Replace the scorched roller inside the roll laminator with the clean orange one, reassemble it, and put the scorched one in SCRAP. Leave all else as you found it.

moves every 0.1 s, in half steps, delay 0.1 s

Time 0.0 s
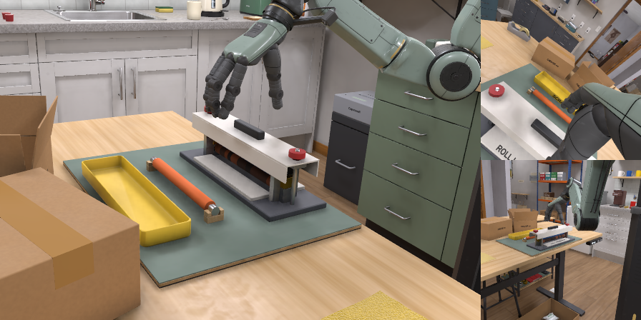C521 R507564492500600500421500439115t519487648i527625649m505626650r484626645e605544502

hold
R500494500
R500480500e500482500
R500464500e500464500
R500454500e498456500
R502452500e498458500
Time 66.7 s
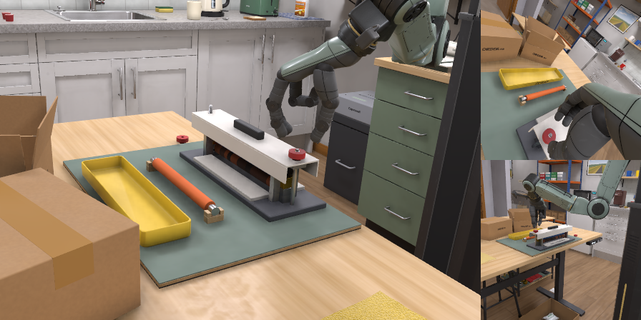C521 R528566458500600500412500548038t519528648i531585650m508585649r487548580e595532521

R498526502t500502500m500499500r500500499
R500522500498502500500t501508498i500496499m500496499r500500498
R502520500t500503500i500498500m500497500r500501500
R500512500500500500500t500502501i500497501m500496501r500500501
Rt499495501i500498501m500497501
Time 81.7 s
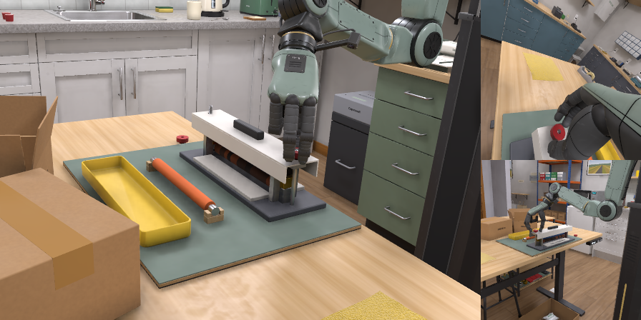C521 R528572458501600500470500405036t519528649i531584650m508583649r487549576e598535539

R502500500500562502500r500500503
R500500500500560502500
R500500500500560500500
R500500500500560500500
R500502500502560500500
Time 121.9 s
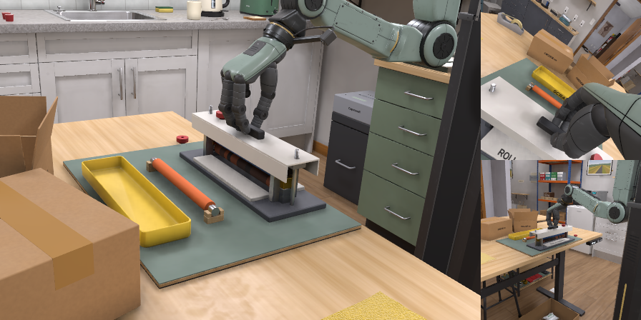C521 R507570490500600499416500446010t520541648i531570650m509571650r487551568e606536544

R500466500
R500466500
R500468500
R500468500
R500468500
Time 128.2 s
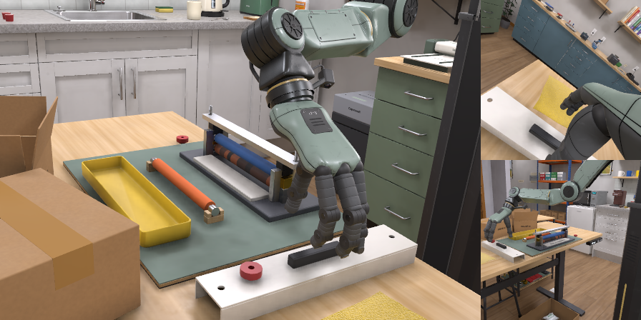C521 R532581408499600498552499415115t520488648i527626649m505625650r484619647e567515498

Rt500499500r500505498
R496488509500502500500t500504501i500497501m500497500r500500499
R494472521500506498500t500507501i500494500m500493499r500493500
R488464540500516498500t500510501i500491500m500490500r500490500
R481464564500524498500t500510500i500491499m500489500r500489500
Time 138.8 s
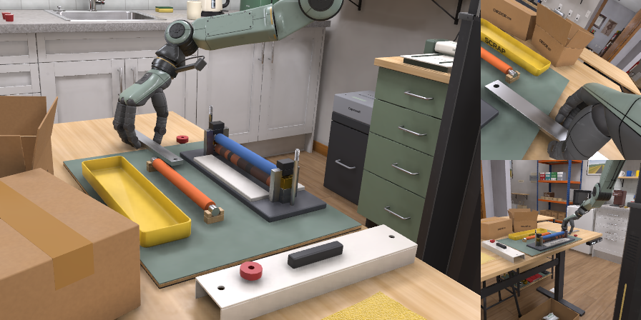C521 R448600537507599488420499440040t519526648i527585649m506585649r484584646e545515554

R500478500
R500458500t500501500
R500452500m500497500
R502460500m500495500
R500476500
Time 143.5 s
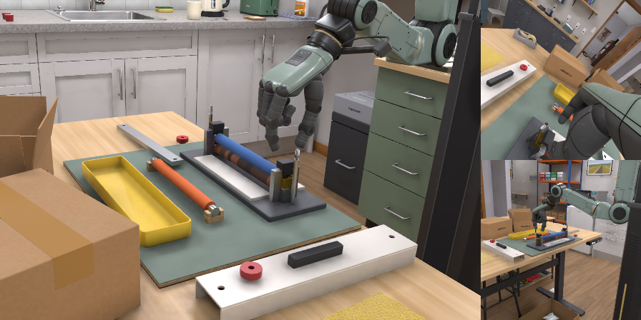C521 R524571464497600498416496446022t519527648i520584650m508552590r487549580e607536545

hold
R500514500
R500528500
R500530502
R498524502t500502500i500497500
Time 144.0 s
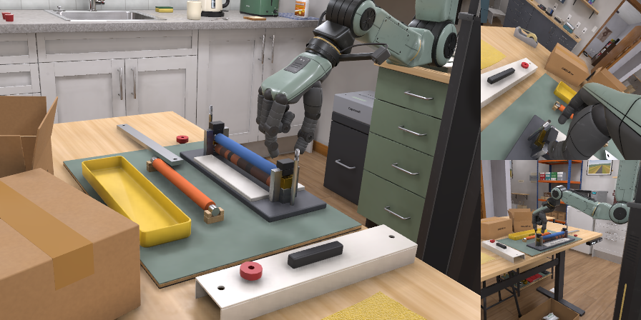C521 R524575464497600498416496446022t519527648i520584650m508552590r487549580e608536546

R500524500t501505500i501494500
R500520500
R500512500t500504500i501494500
Rt500503500i501494500
Rt500504500i501494500
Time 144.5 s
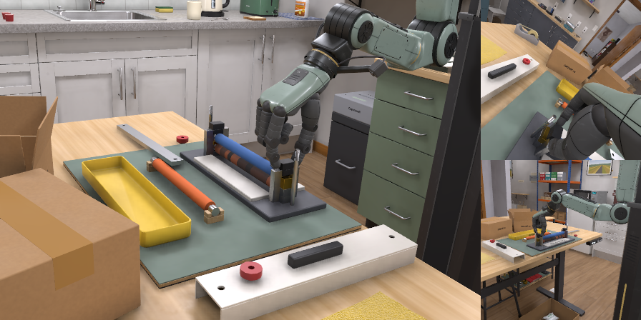C521 R524579464497600498416496446014t520532649i521577651m508552590r487549580e608536546

R500502500i500496499
Rt501513497i502487496m500500497r500500497
Rt502522493i503479492m500499496r500500496
Rt502525492i504476491
Rt502526492i504475491m500500496r500500497
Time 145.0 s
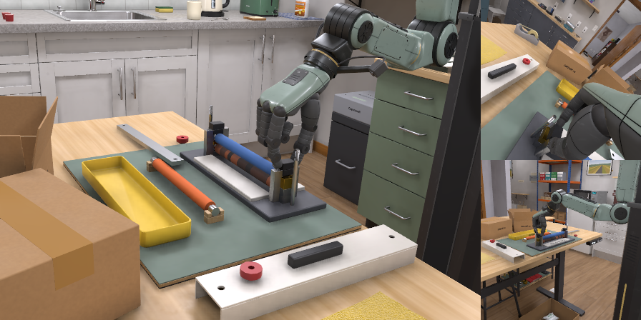C521 R524579464497600498416496446010t520534648i521574650m508552586r487549576e608536546

R500500500m500500496r500500497
R500490500m500500496r500500497
R500478500m500500496r500501497
R500460500t503525492m500500496r500501497
R500446500
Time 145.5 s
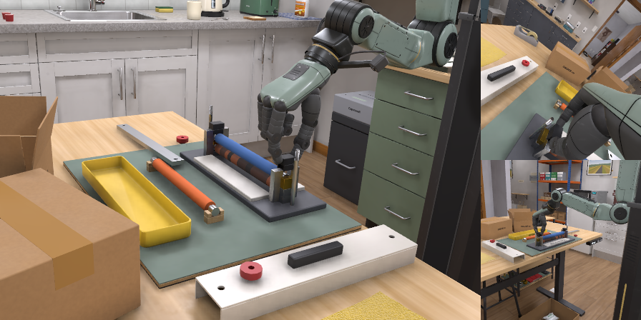C521 R524575464497600498416496446010t519534648i521574650m508552580r486549571e608536546

R502430498500502500500m500501497r500501497
R509424496500504500500
R525444487502508500500
R544474476502512498500m500501498r500501498
R560514465500520498500
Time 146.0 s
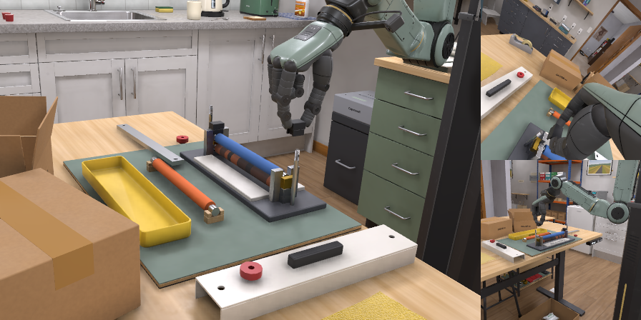C521 R531560460496600498412496453011t519534648i521574650m508553576r486551568e605536543

R569548461500526500500
R566570464500530500500
R559582469498530498500
R546590474498526498500
R534590482500522500500
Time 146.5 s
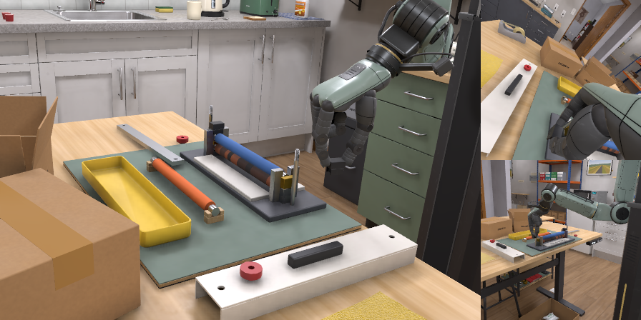C521 R546579452496600499403496476011t519534648i521574650m508554576r486551567e606536544

R520570490500514500500
R507546495498506498500
R500524498
R500506500500502500500
hold
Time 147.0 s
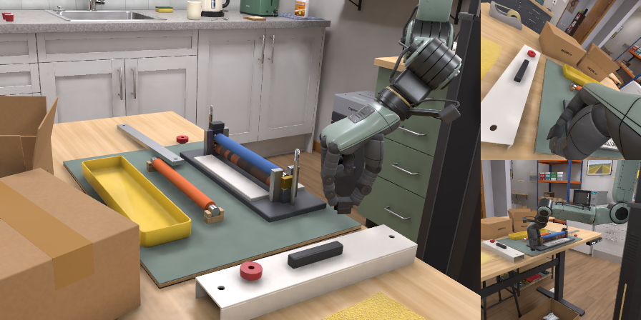C521 R549590450496600499401496484011t519534648i521574650m508554576r486551567e606536542

hold
R500512502494502499500
R499524504490504498500
R499524504
R500518502t503519495i503481494
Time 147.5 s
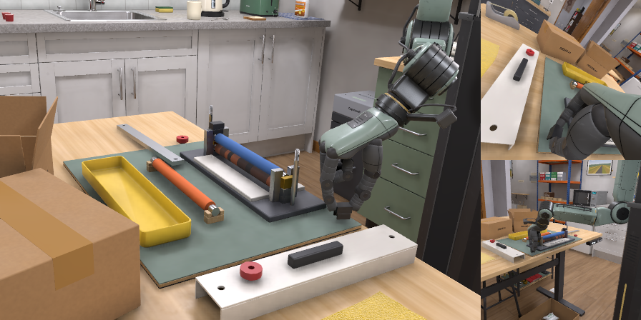C521 R548595451497600495401496486011t519534648i521574650m508554575r486551567e606536544

R500510500t501507498i501493498
Rt500499500i500501500
hold
Rt500499500
Ri500500499
Rt500497500i500502500
Rt500494500i499509500m500499504r500499504
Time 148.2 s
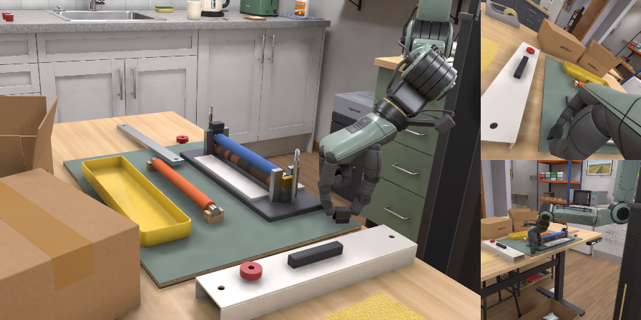C521 R548595451497600495401496486015t519531648i521577650m508554575r486551567e606536544

Rt500493500i498509500m500499507r500499506
Rt501497500i499506500m500500507r500499506
R500496500t501501500i500501500m500500507r500499507
R500478500i500499500m500500503r500499506
R498454502m500500503r500499505
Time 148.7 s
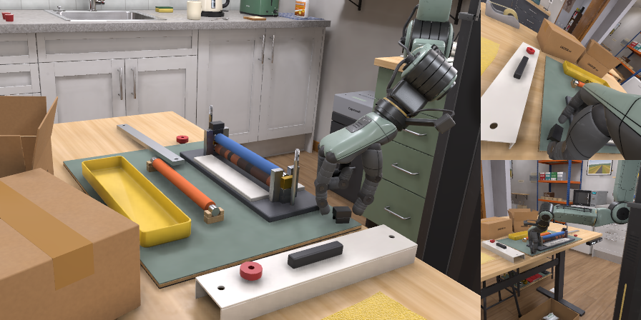C521 R548593451497600495401496486023t520527648i520585650m508553585r487549577e606536544

R492430509500496500500t500501500m499500503
R484412517500494500500
R471410531500492500500m500500503
R461416543502490500500
R450426555502488500500
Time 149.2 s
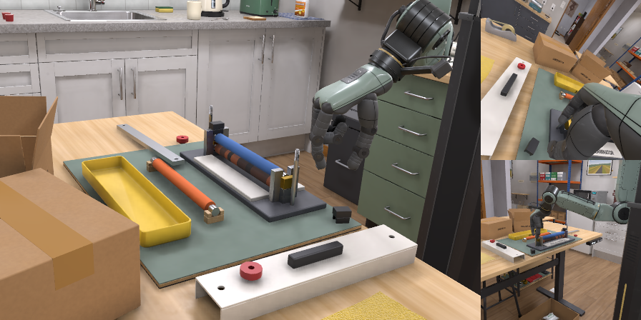C521 R542571457497600495402496480022t520528648i520585650m508552589r487549579e607536547

R443438562502488500500
R440452567502488500500
R439462569502486502500
R437472569504486503500
R438480567504488503500
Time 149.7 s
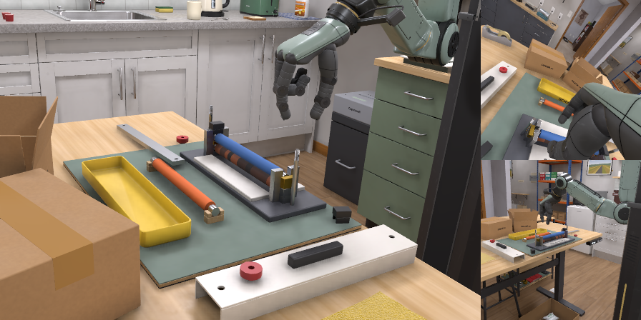C521 R526558476498600496406496467022t520528648i520585650m508552589r487549579e610536549

R440488567502488502500
R439494569502486502500
R437498569504488501500
R435504571504488501500
R434512575502488502500
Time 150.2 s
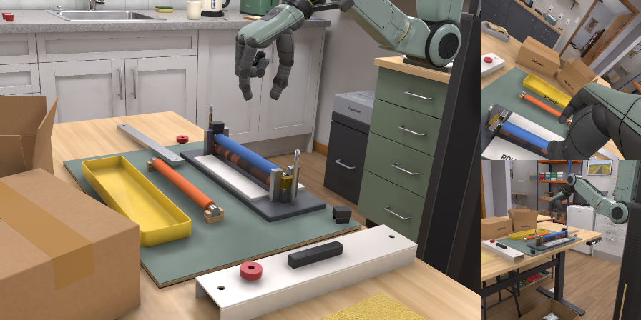C521 R509556495498600497411497455022t520528648i520585650m508552589r487549579e607536545

R432520576502488502500
R434530575502490500500
R440542567502492500500
R453550554502494502500
R471546533
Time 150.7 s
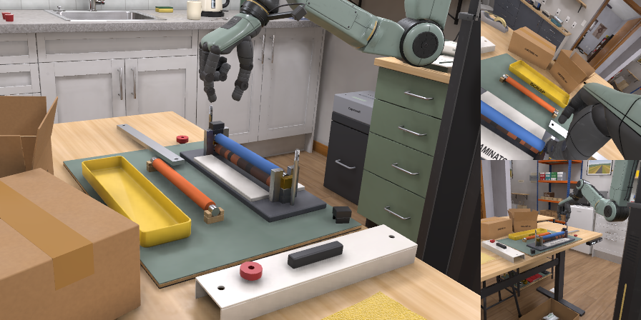C521 R492566515498600497416496447022t520528648i520585650m508552589r487549579e598535544

R487534514
R497518504
R502506500502500500500
hold
hold
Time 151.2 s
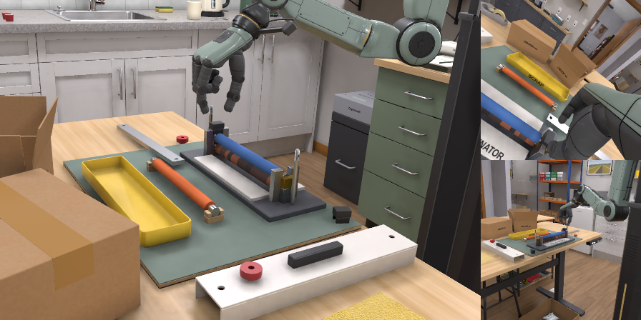C521 R490571517497600498416496446022t520528648i520585650m508552589r487549579e598535544

R500514500500498500500
R502526500
R502530500
R502526500t500501500i500497500
R502522500t500504500i501494500
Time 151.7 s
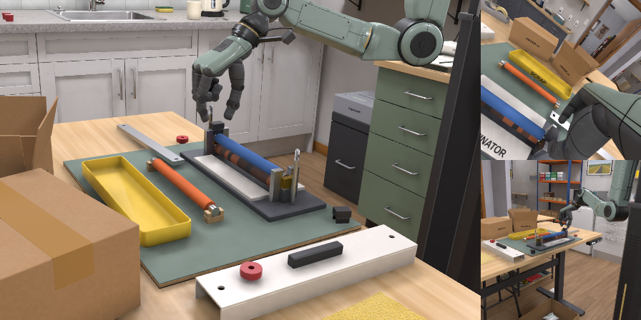C521 R490577517497600498416497445021t520528648i520584650m508552589r487549579e599535544

R500520500
Rt500504500i501494500
Rt499503500i500494500
R500502500t499503500i500494500
Rt500504500i500499500
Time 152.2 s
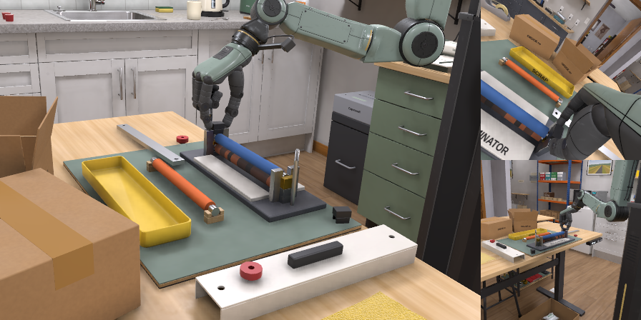C521 R490579517497600498416496446013t520532649i520577651m508552589r487549579e600535544

Rt500505499i501494498
Rt501514496i502484495m500500497r500500497
Rt502523493i504475491m500500496
Rt502524493i504475491r500500496
R500500500t502524493i504474491m500500496r500500497
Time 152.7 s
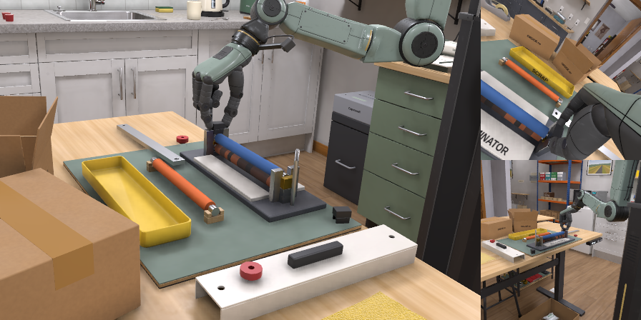C521 R490579517497600498416497446011t520534648i521575650m508553586r487549576e600536544

R500490500500498502500m500500496r500500497
R500478500t502524492m500500496r500500497
R500464500500500500500m500500496r500501497
R500452500
R496440499m500500496r500501497
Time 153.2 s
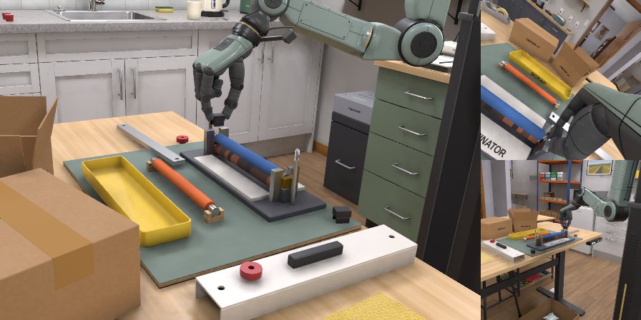C521 R490572517497600498417496445011t519534648i521575650m508553580r487550571e598535544

R488438498
R467454493m500501497r500501497
R441478488
R418502482
R406520479
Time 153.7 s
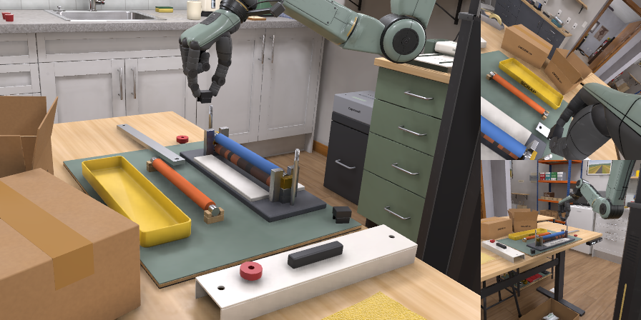C521 R478563514497600498417496445011t519534648i521575650m508554576r487551568e584533543

R404534479
R408544480
R418552482
R426556483
R437564487
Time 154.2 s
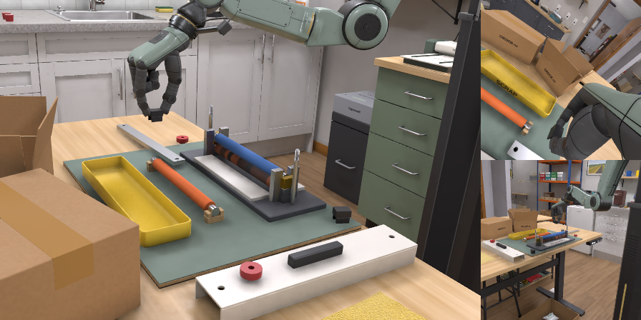C521 R454575509498600498417497445011t519534648i521575650m508554576r487551568e563526540

R449570490
R467564493
R482550496
R494532499
hold
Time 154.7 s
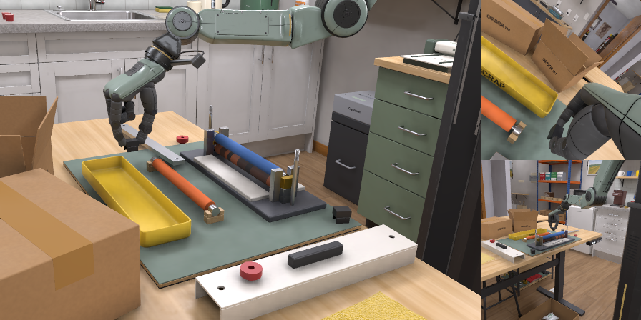C521 R445590507498600498417497445011t519534648i521575650m508554576r487551568e554521539

R502502502500500500500
hold
hold
R500508500500502500500
R500520500498504500500
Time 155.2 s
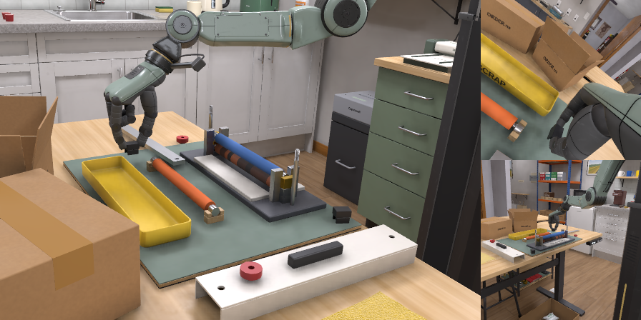C521 R445591507498600498416497445011t519534648i521575650m508554576r487551568e554521539

R500524500t504524492r500501500
R498520500498502500500t503523493i504476491
R498512500t502511497i502488496
Rt499500500i500500501r500499500
Ri500501500
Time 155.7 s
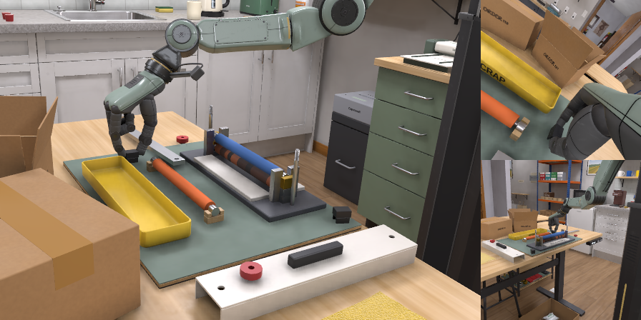C521 R445595507498600496415496447012t520533648i521576651m508554576r487551568e553520539

Rt500499500
Rt500499500i500500499
Rt500498500i500501500
Rt500495500i499505500m500500501r500500501
Rt500492500i498510499m500498505r500498506
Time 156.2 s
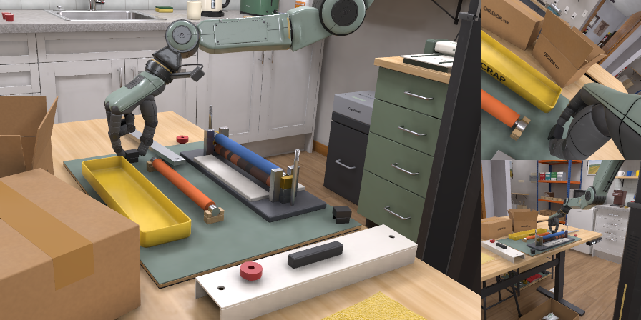C521 R445596507498600496415496447019t519529648i520580651m508554577r487550568e553521539

Rt500495500i499507499m500499509r500499506
Rt501499500r500499507
R500484500t501502500m499500507r500499506
R500462500i500499500m499500503r500499505
R500452500m500500503
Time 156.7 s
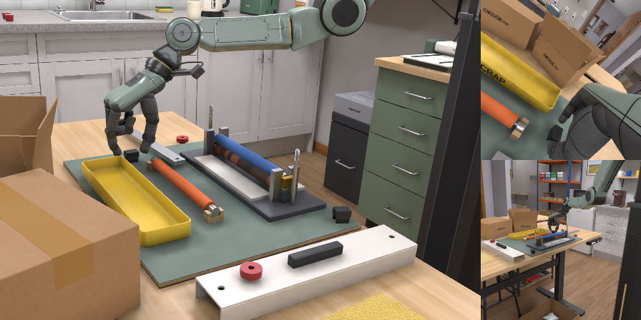C521 R445592507498600496415496447023t520527648i520586650m508552587r487548578e554521539

R500456500t500501500m500500503
R500472500r500500501
R500488500
hold
hold
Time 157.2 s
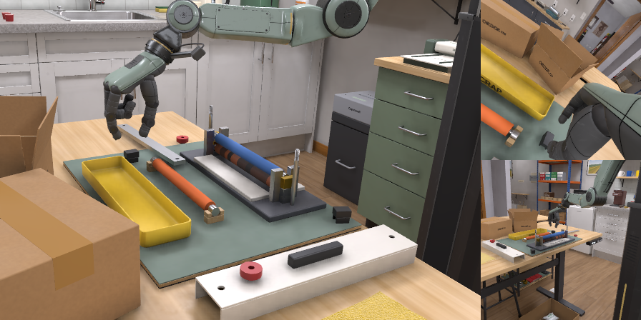C521 R445585507498600496415496447022t520527648i520585650m508552589r487548580e555522539

Ri500500501
Rt500494502i501508502m500501508
Rt499481503i504521503m499507529
Rt500470501i507531500m498535552
Rt500468497i507526498m497560549
Rt500478496i507519496m499556529
Rm504541507
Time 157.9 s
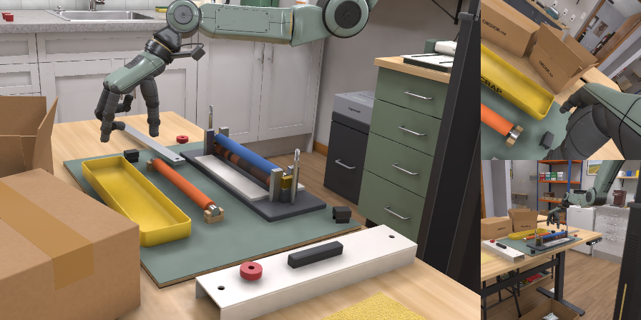C521 R445585507498600496415496447103t519491648i528621650m505606650r487548580e555522539

Rm503520500
Ri501501500
hold
hold
hold
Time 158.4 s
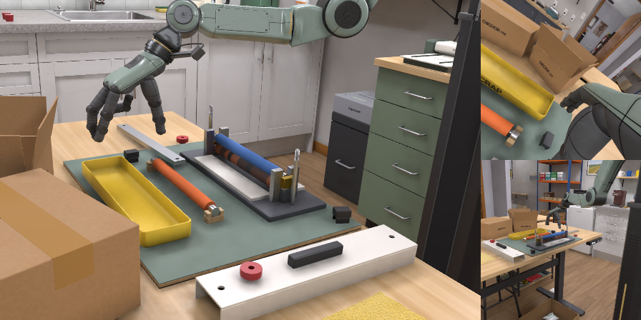C521 R445585507498600496415496447115t519487647i531626649m508626650r487548580e555522539

R520496494t500508502i500497501m500497500
R543492488t500511502i500494501m500494500
R567488483t501513501i500491501m500491500
R586484476502498498500t500511500i500490500m500490500
R597484474t500509500i500490500m500489500
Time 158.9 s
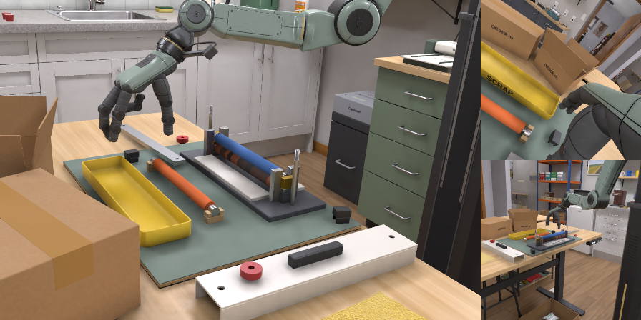C521 R459582503498600497416497447095t520502649i531615651m508617650r487548580e568528539

R597484474t500509500i500490500m500489500
R597486473503500496500t500510500i500490500m500489500
R599486473t500511500i500490500m500489500
R599488473t500509500i500491500m500489500
R599488473502498498500t500508500i500490500m500489500
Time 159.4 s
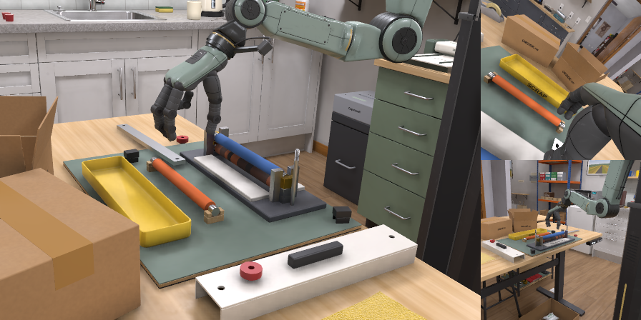C521 R484578497499600499415498447066t519515649i530600650m508601650r487548580e592535540

R595492474t500508500i500490500m500489500
R588496477501498496500t500509500i500489500m500489500
R567502483t500509500i500489500m500489500
R541508488t500504500i500493500m500495500
R519508496t500504500i500495500m500496500
